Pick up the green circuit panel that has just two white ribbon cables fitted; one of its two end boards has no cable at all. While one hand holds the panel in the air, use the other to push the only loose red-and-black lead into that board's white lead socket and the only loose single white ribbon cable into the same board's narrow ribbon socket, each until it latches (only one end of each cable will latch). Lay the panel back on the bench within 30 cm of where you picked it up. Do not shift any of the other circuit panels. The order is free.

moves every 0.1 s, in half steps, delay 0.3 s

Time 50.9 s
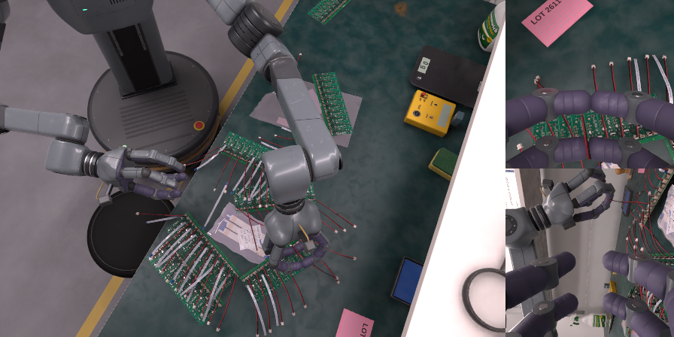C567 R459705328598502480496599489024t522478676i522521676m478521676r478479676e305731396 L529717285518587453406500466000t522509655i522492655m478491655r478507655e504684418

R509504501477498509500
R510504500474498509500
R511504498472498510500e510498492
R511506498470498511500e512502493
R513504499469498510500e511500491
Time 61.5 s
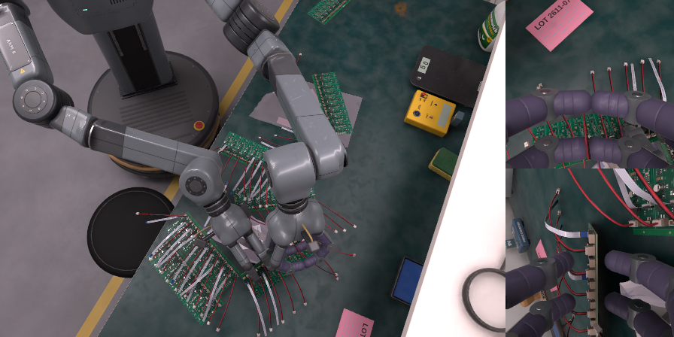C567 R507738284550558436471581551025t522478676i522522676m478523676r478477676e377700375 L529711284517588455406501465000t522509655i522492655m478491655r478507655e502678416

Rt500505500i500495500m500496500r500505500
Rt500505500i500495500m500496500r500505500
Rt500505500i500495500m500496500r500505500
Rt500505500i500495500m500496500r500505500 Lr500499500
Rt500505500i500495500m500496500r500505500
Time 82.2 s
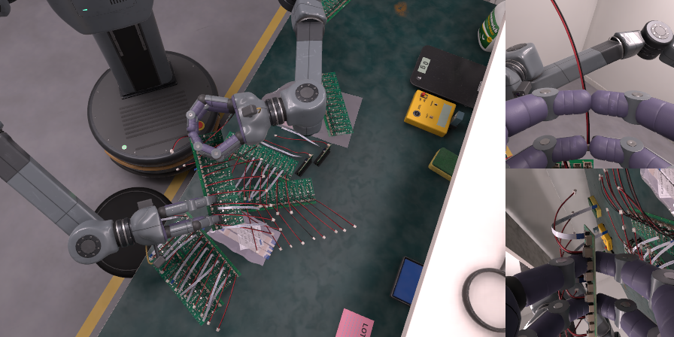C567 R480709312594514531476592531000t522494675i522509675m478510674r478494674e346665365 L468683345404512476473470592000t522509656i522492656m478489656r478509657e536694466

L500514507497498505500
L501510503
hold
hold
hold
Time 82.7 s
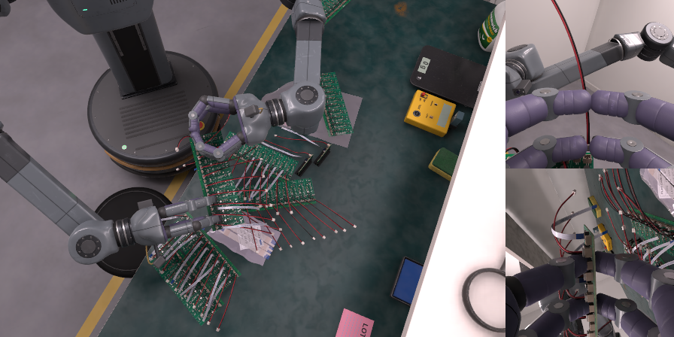C567 R480709312594514531476592530000t522494675i522509675m478510674r478494674e346665364 L469686347404507474473471592000t522509656i522492656m478489656r478509657e536695470

L496502502
L496506502498498499500
L496508502
L495508504
Lt500499499
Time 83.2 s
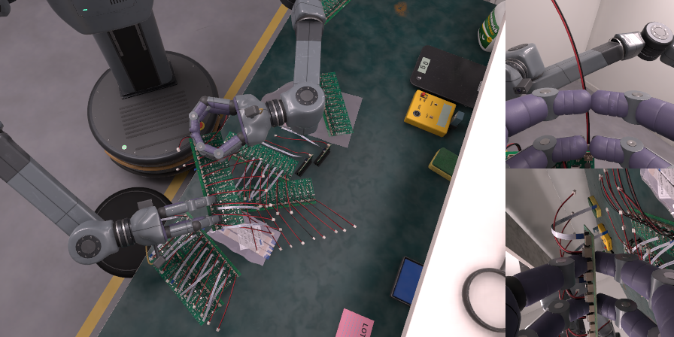C567 R480709312594514531476592530000t522493675i522509675m478510674r478494674e346665365 L468686347404508473472471592000t522509656i522492656m478489656r478509657e536695470

hold
Ri500445452r500549461
hold
hold
L497502501498500499500
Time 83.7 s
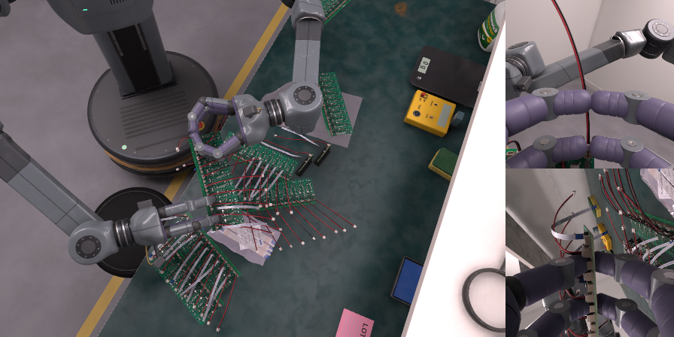C567 R479709312594514531476592530000t522493675i522509675m478510674r478494674e346665364 L468687347404508473472472592000t522509655i522492656m478489656r478509657e536695471

L494502501495500497500
L493504503493500495500
L493504503493500495500
L493504503495500497500
L496504502495500497500
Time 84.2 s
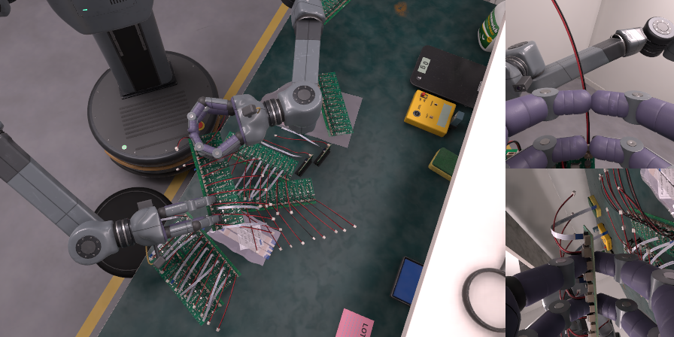C567 R479709312594514531476592530000t522493675i522509675m478510674r478495674e346665364 L467688347404509473471475592000t522509655i522492656m478489656r478509657e536695471

L496502502
hold
hold
hold
L502500501
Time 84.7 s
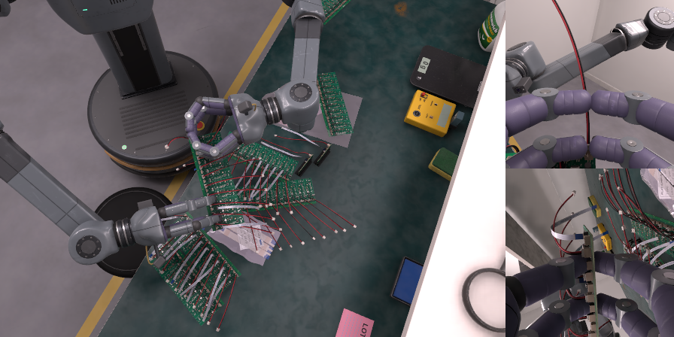C567 R480709312594514531476593530000t522493675i522509675m478510674r478495674e346665364 L466688348405511472470480593000t522509655i522492656m478489656r478509657e537695472

L504500501501502503500
L506500502
hold
L502500501
L502500501
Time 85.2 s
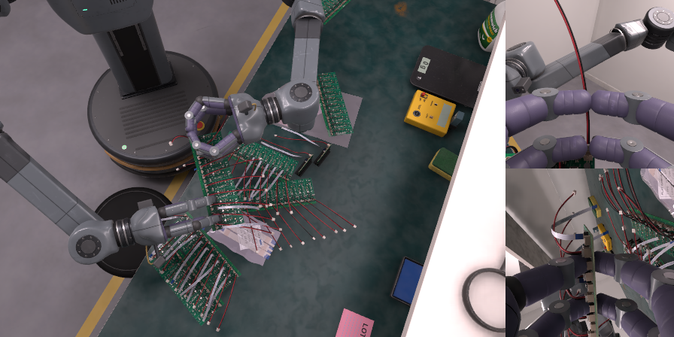C567 R480709312594514531476592530000t522493675i522509675m478510674r478494674e345665364 L467688348404510473471480594000t522509655i522492656m478489656r478509657e536695471

hold
hold
L502498501
L502496501
L501494498
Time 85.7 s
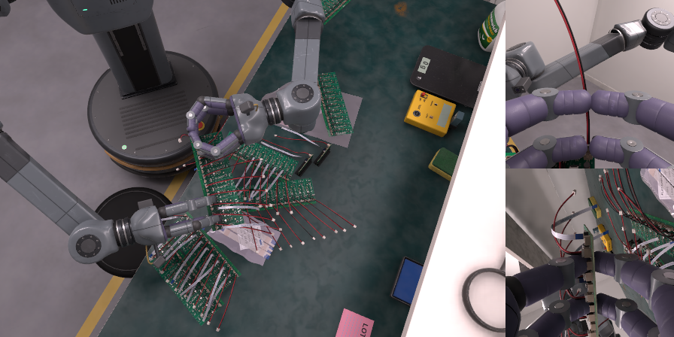C567 R480709312594514531476592530000t522493675i522509675m478510674r478494674e345665365 L467688348404510473471480594000t522509655i522492656m478489656r478509657e536695471

L501496498t500498499
L500498500
R500500500503498499500
hold
hold
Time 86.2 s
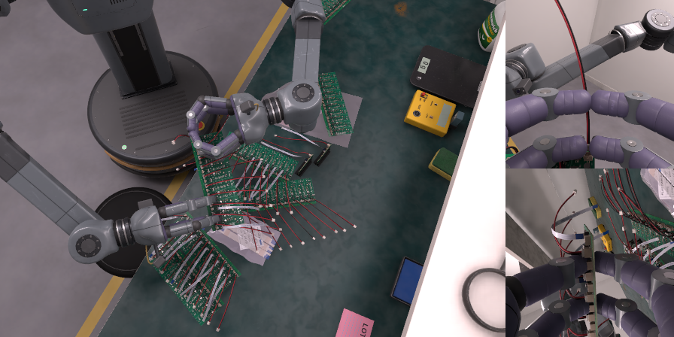C567 R480709312594514531476592530000t522493675i522509675m478510674r478494674e345664365 L468687348404510473471480594000t522509655i522492656m478489656r478509657e536695471

L503500502
L506500502497500501500
L506502502t500499499
L506502502497502501500
hold
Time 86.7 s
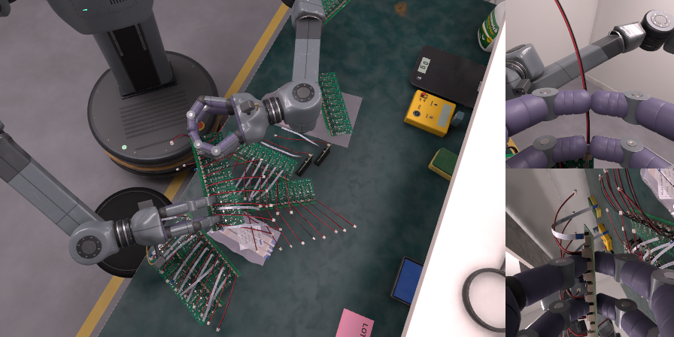C567 R480710312594514531476592530000t522493675i522509675m478510674r478494674e346665364 L468687348404510473471480594000t522508655i522492656m478489656r478509657e536695471

L500500500500500500500
hold
hold
L497500501
L494502498
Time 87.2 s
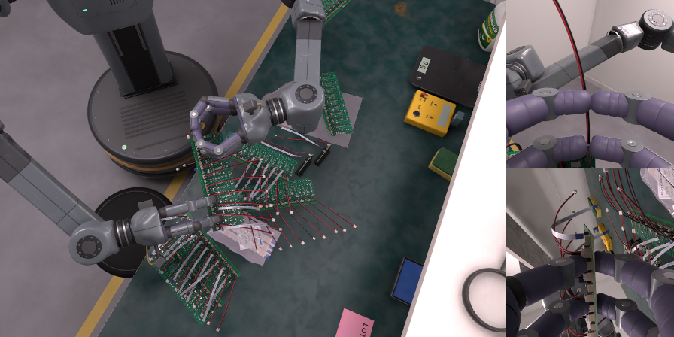C567 R480710312594514531476592530000t522493675i522509675m478510674r478494674e346665364 L469688348404509473472482594000t522509655i522492656m478489656r478509657e536696471

L496502499
hold
hold
L497500501500498500500
L494500501
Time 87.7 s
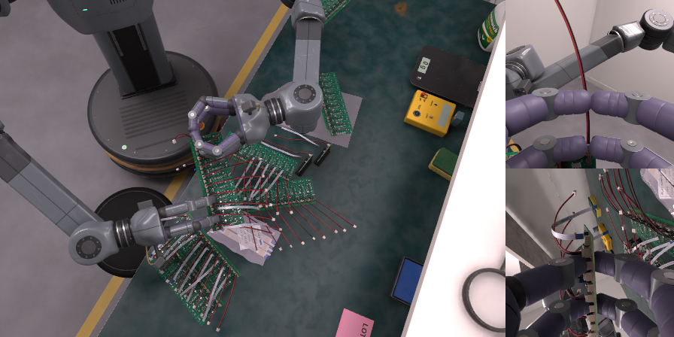C567 R480710312594514532476592530000t522493675i522509675m478510674r478494674e346665364 L468688348404510473472482594000t522509655i522492656m478489656r478509657e536696471

L494502501
L494502501500498500500
R500498500
L497500501500500500500
hold
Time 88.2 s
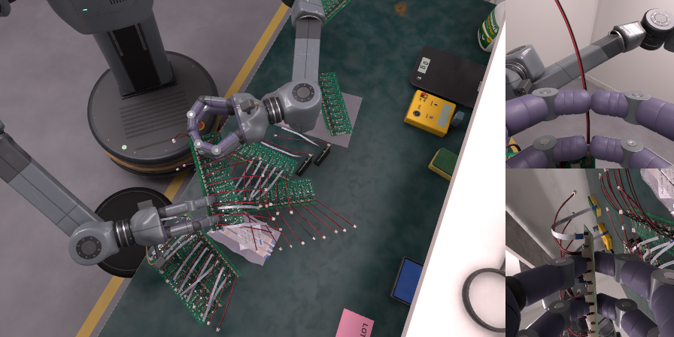C567 R480710312594514532476592530000t522493675i522509675m478510674r478495674e346665364 L468688348404510472471482594000t522509655i522492656m478489656r478509657e536696472

hold
L497504501498500499500
L498506503497500501500
L498506503497500501500
L498508503497500501500
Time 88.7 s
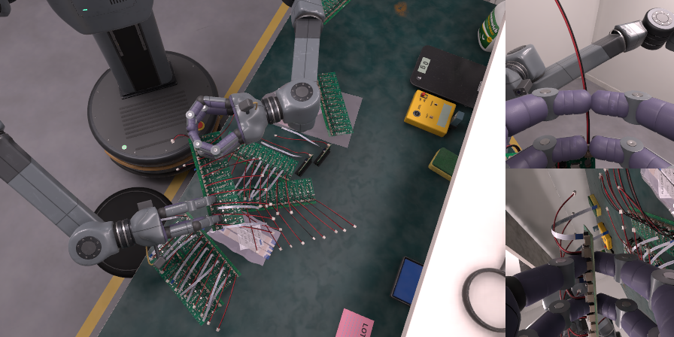C567 R480709312594514532476592530000t522493675i522509675m478510674r478495674e346665364 L467688348405510471470483594000t522509655i522492656m478489656r478509657e537696472

hold
hold
hold
L496502499
L494502498
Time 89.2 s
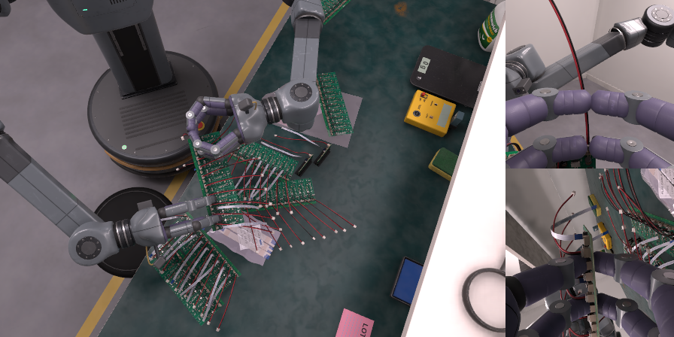C567 R479710312594514532476593529000t522493675i522509675m478511674r478495674e346665364 L467689348405510471470485594000t522509655i522492656m478489656r478509657e537696473

L494502498
L493500500t500498499
hold
hold
L496502499502500501500
